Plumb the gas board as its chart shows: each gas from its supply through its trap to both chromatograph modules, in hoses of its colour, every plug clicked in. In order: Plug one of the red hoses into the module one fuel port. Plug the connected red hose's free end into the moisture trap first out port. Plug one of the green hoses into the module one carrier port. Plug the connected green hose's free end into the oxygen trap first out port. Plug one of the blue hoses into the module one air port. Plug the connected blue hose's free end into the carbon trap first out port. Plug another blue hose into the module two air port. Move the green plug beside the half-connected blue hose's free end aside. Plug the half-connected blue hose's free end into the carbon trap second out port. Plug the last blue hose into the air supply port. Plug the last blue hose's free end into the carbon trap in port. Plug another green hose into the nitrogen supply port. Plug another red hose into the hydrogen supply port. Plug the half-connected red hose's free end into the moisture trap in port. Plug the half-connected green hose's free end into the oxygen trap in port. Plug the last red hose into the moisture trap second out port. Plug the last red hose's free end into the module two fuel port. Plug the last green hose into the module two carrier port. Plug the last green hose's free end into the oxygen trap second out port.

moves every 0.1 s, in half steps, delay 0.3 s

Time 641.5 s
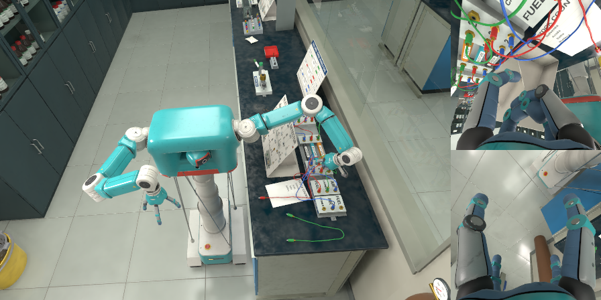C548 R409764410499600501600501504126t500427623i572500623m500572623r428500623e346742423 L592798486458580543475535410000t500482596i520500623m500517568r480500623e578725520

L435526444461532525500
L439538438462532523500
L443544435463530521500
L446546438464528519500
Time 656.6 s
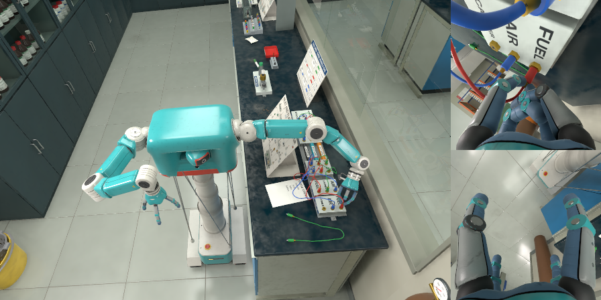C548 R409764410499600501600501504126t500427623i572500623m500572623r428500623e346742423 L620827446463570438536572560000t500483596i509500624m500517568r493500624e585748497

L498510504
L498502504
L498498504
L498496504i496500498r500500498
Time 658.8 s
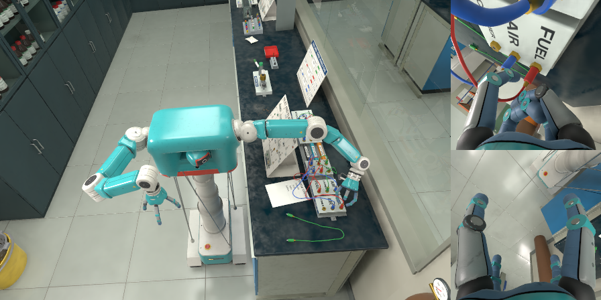C548 R409764410499600501600501504126t500427623i572500623m500572623r428500623e346742423 L621825447463571440536571561000t500483596i520500623m500517568r480500623e584745499

L507452520487534484500
L498460514478552475500
L486464512473558471500
L476462510470560472500
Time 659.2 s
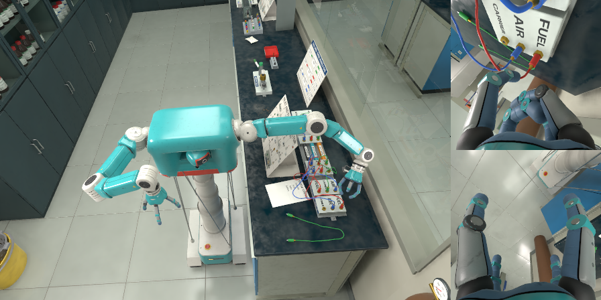C548 R409764410499600501600501504126t500427623i572500623m500572623r428500623e346742423 L623814453460570441549571551000t500482596i520500623m500517568r480500623e584741502

L468460508470558474500
L465462507471556475500
L463462506471554477500
L458460506468552478500
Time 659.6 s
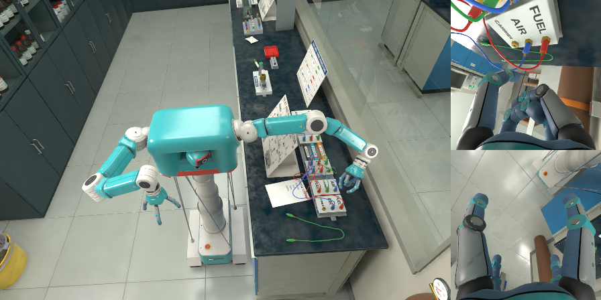C548 R409764410499600501600501504126t500427623i572500623m500572623r428500623e346742423 L618807455449568447577564508000t500482596i520500623m500517567r480500623e584738503

L456462506467552480500
L455464503465554479500
L454472500464556478500
L453476498464556478500
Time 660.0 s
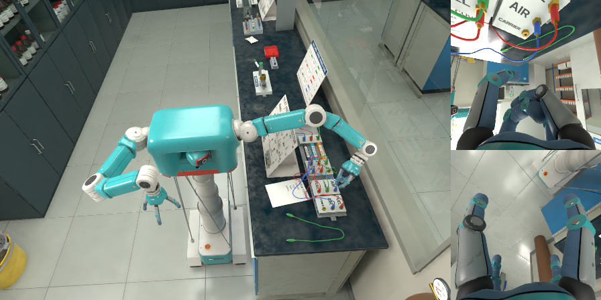C548 R409764410499600501600501504126t500427623i572500623m500572623r428500623e346742423 L609798456440566454580546462000t500482596i520500623m500517568r480500623e582731507

L456482497463554480500
L457488493462554482500
L458494491462554482500
L459498489462554482500
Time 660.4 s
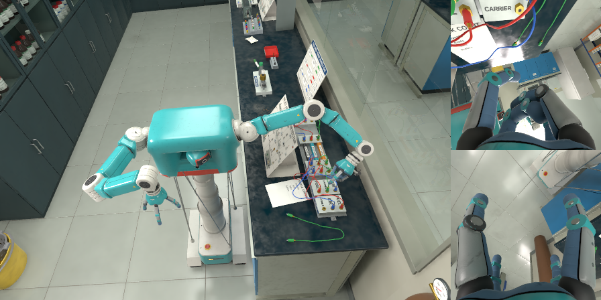C548 R409764410499600501600501504126t500427623i572500623m500572623r428500623e346742423 L599794455433565463560518422000t500482596i520500623m500517568r480500623e581727510

L460504487462554482500
L459510485463554484500
L459514485462554486500
L459518483464554487500
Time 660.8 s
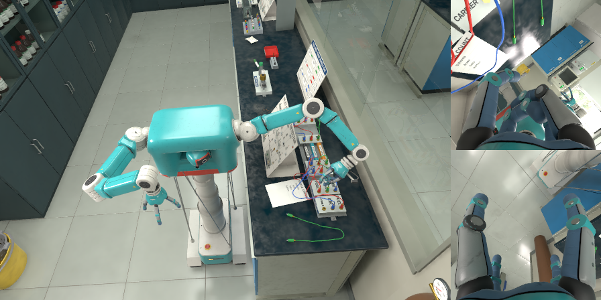C548 R409764410499600501600501504126t500427623i572500623m500572623r428500623e346742423 L590794453429565474523487404000t500483596i520500623m500517568r480500623e580726510

L460520481464556487500
L461522479463556489500
L465524479463558491500
L467526480462560493500
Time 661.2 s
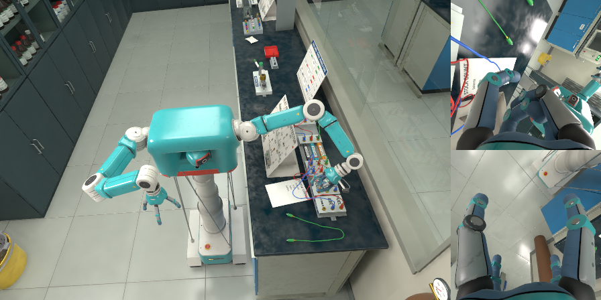C548 R409764410499600501600501504126t500427623i572500623m500572623r428500623e346742423 L581798449427567487480460410000t500482596i520500623m500517568r480500623e581728507

L470528479465558496500
L471528477465558496500
L474530478466558499500e502524455
L479532478468558499500
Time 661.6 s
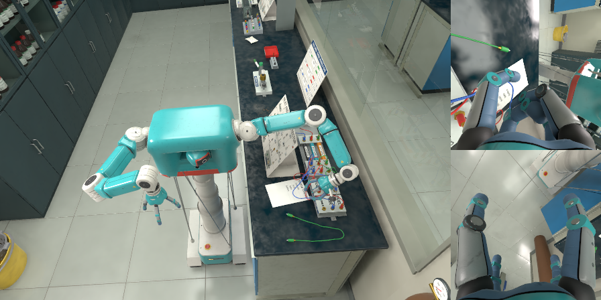C548 R409764410499600501600501504126t500427623i572500623m500572623r428500623e346742423 L573805445428569501443441442000t500482596i520500623m500517567r480500623e583733501

L482536475469560502500
L485544479470560505500
L484550480473556508500
L481556483475552509500
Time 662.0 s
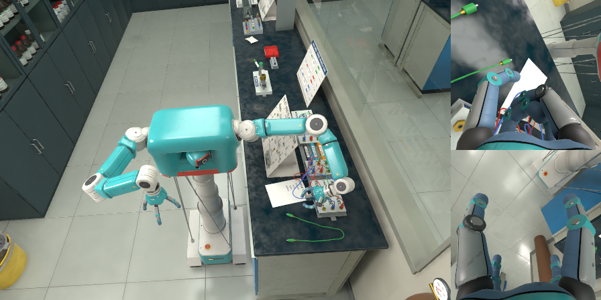C548 R409764410499600501600501504126t500427623i572500623m500572623r428500623e346742423 L569812440431571516428432488000t500482596i520500623m500517568r480500623e583740490

L480566490482534506500
L482570497492514503500
L485560500497504501500
L488546503
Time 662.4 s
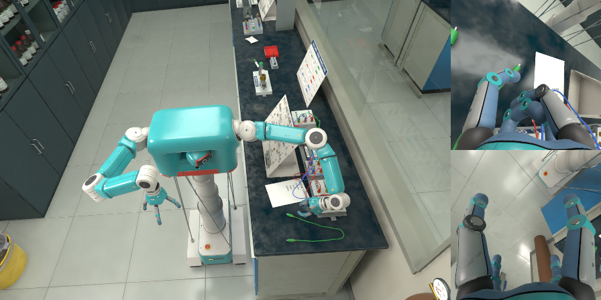C548 R409764410499600501600501504126t500427623i572500623m500572623r428500623e346742423 L565828436435571528435429527000t500482596i520500623m500517567r480500623e581750480

L494524504
hold
hold
hold
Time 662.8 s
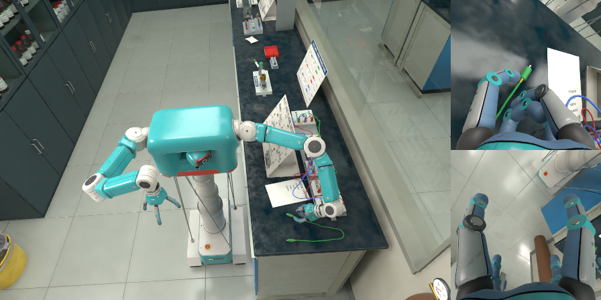C548 R409764410499600501600501504126t500427623i572500623m500572623r428500623e346742423 L562836436435570529435429528000t500483596i520500623m500517568r480500623e580756477

hold
L493500506
L487506510
L489512511
L492516508
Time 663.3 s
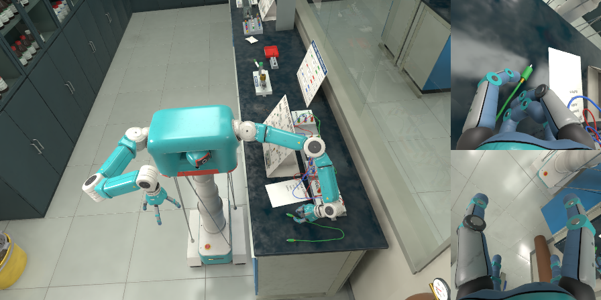C548 R409764410499600501600501504126t500427623i572500623m500572623r428500623e346742423 L562837437435571528435429528000t500482596i520500623m500517568r480500623e580756478

L493518506
L496518505e497508492
L499518502e495508491
L500514500
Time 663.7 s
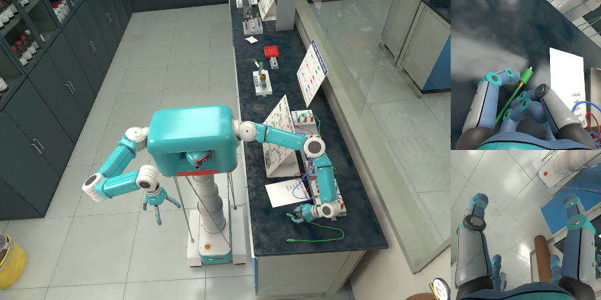C548 R409764410499600501600501504126t500427623i572500623m500572623r428500623e346742423 L560841438435571529435429528000t500483596i520500623m500517568r480500623e580758478

hold
hold
Lr501500500
Li499500500
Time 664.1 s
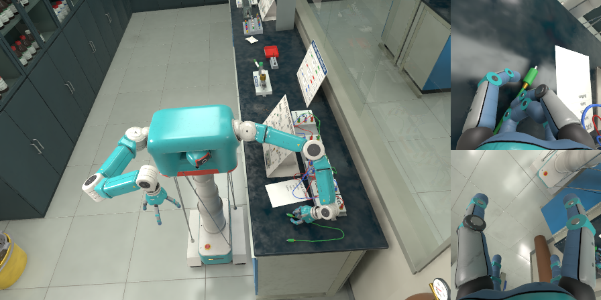C548 R409764410499600501600501504126t500427623i572500623m500572623r428500623e346742423 L560843438435571528435429528000t500482596i520500623m500517568r480500623e579759476

Lr502500500
L499498502
L499496502i499500501r502500500
hold
Li501500500r499500500
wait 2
Li490500500r510500500
hold
Li490500500r510500500
Li490500499r507500499
Li489500498r506500499
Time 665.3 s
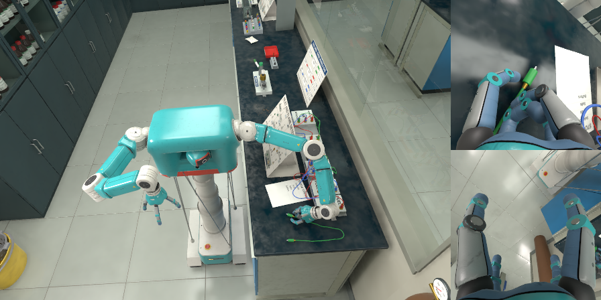C548 R409764410499600501600501504126t500427623i572500623m500572623r428500623e346742423 L560843438435571528435429528000t500482596i516500624m500517568r484500624e579759477

Li488500497
Li487500495r506500498
Li488500494r509500497
Li491500493r512500495
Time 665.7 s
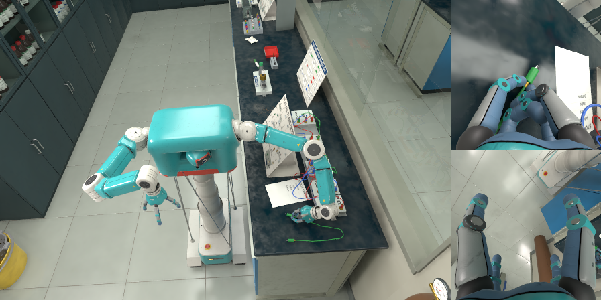C548 R409764410499600501600501504126t500427623i572500623m500572623r428500623e346742423 L560843438435571528435429528000t500482596i507500624m500517568r491500624e579759477

Li497500496r515500492
Li501500498r517500490
Li501500497
hold
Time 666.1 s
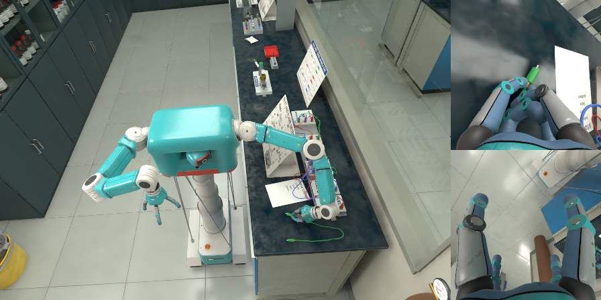C548 R409764410499600501600501504126t500427623i572500623m500572623r428500623e346742423 L560843438435571528435429528000t500482596i506500624m500517568r491500625e579759477

hold
L499492502
L499484502
L500472500
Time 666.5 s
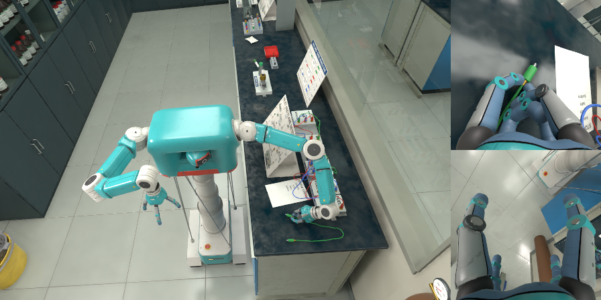C548 R409764410499600501600501504126t500427623i572500623m500572623r428500623e346742423 L560843438435571528435429528000t500482596i513500624m500517568r497500622e579759477

L500464500
L501472503
hold
L499496502
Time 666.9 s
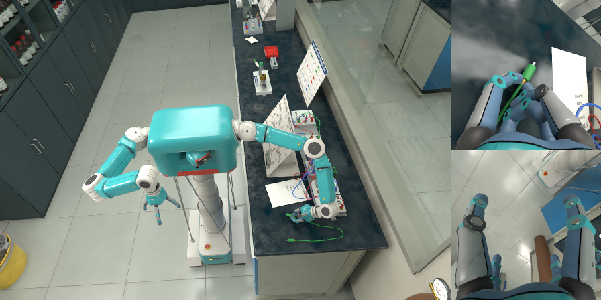C548 R409764410499600501600501504126t500427623i572500623m500572623r428500623e346742423 L560839438435571528435429528000t500483596i515500624m500517568r500500620e580756478

hold
hold
L500506500
L500518500
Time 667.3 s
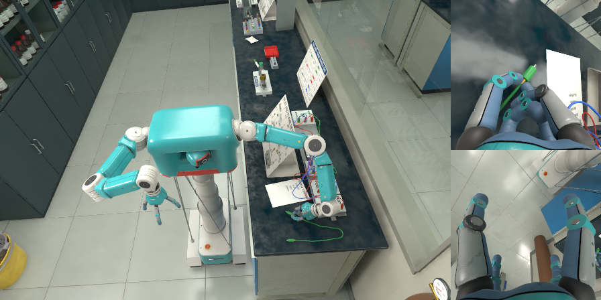C548 R409764410499600501600501504126t500427623i572500623m500572623r428500623e346742423 L560837438435571528435429528000t500482596i515500624m500517568r501500619e580755479

L500524500
L502522501
L501512503
L499504502
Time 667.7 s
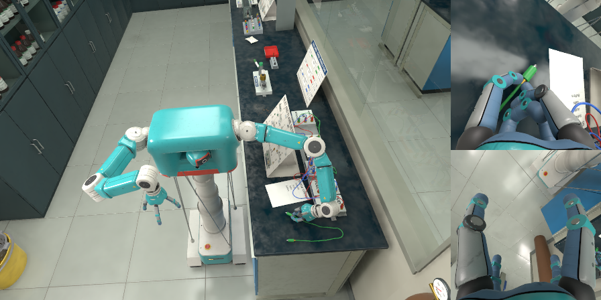C548 R409764410499600501600501504126t500427623i572500623m500572623r428500623e346742423 L560841438435571528435429528000t500483596i515500624m500516568r501500619e580757477

hold
hold
Li500500499r495500503
Li506500500r488500503
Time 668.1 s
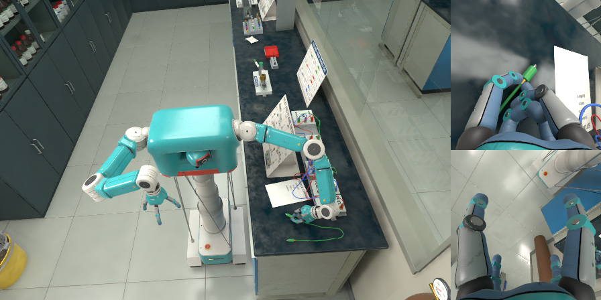C548 R409764410499600501600501504126t500427623i572500623m500572623r428500623e346742423 L560843438435571528435429528000t500482596i515500624m500516568r501500619e579759477

Li509500500r490500501
Li506500500r490500500
Li501500500r487500502
hold
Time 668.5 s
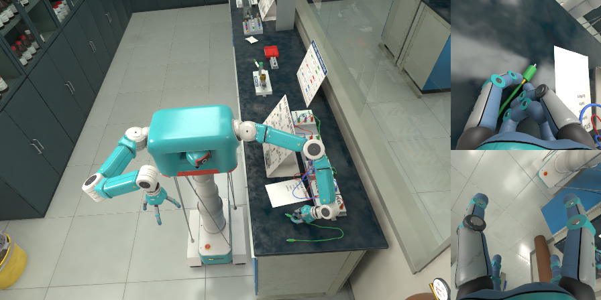C548 R409764410499600501600501504126t500427623i572500623m500572623r428500623e346742423 L560843438435571528435429528000t500482596i519500624m500517568r493500621e579759477

Lr492500502
hold
hold
L502482501i500500499
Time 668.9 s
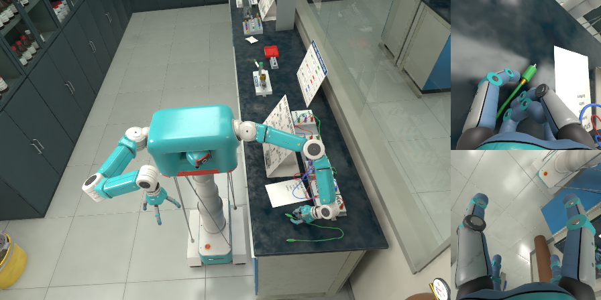C548 R409764410499600501600501504126t500427623i572500623m500572623r428500623e346742423 L560843438435571528435429528000t500483596i520500624m500517568r482500623e579759477

L504466500
L508468497
L512480498
L512490498
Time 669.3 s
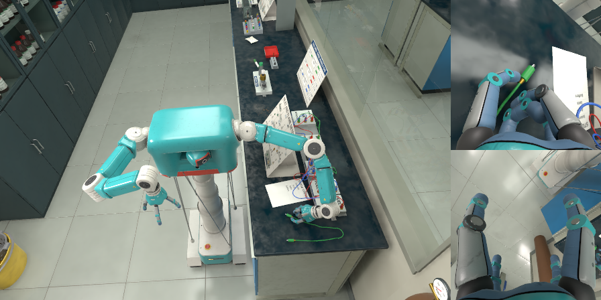C548 R409764410499600501600501504126t500427623i572500623m500572623r428500623e346742423 L560839438435571528435429528000t500482596i520500623m500517568r480500623e580757478

L510494498
hold
hold
hold
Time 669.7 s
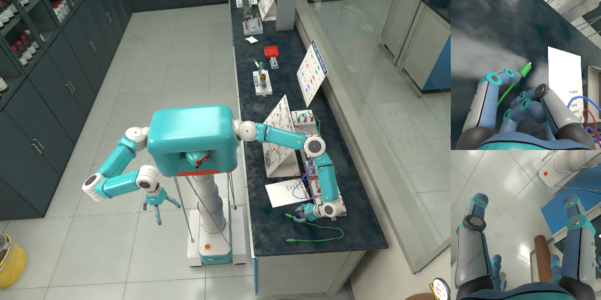C548 R409764410499600501600501504126t500427623i572500623m500572623r428500623e346742423 L563837437435571528435429528000t500482596i520500623m500517567r480500623e580756478

L491502501500504500500
L482506501498508499500
L481510503498508499500
L486514503500508500500
L492518503500506500500
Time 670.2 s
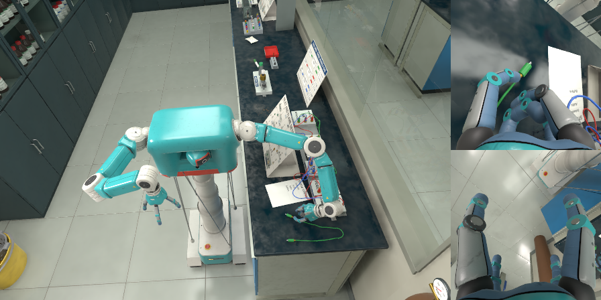C548 R409764410499600501600501504126t500427623i572500623m500572623r428500623e346742423 L562837437436571530436429530000t500483596i520500623m500517568r480500623e580756477

L495518502500504500500
L497516501
L497514501500502500500
hold
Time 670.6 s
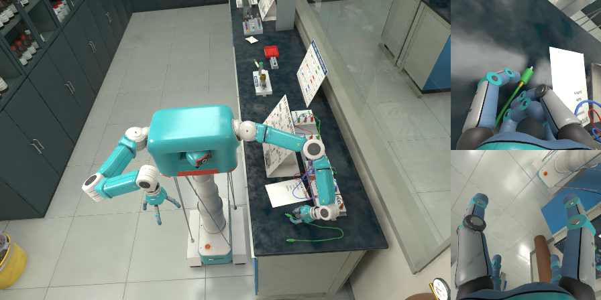C548 R409764410499600501600501504126t500427623i572500623m500572623r428500623e346742423 L559842437438571533437429533000t500482596i520500623m500517568r480500623e579759475

hold
Li500500501
hold
Lr499500501
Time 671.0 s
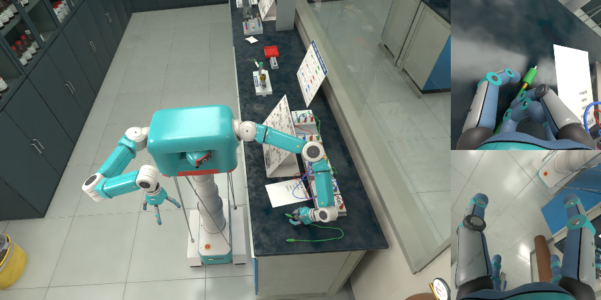C548 R409764410499600501600501504126t500427623i572500623m500572623r428500623e346742423 L559843437438571534438429534000t500482596i519500623m500517568r480500623e578761474

Li501500501r498500501
L500498500
Li502500501
Li503500501
hold
L501498503
Li492500499r509500499
Li490500500r510500500
hold
Li495500501r505500501
Li501500501r500500501
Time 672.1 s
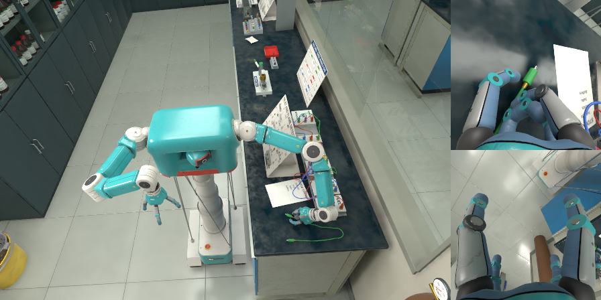C548 R409764410499600501600501504126t500427623i572500623m500572623r428500623e346742423 L559843437438571534438429534000t500483596i516500624m500517568r485500624e578760474

Li504500502r497500502
Li506500502r495500502
Li507500503r494500503
Li508500503r493500503
